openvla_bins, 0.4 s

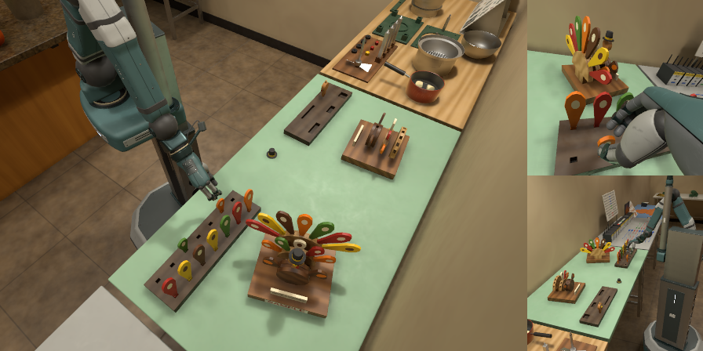R -146 38 960, 39 46 80, 31 76 -58, 23, tips 15 28 124, 21 66 125, 4 66 126. Base. Camera 920, 1 -60 -80

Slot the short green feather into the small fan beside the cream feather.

128 128 128 128 128 128 62 128 128 128 128 128 128 128 128 128 140 128 129
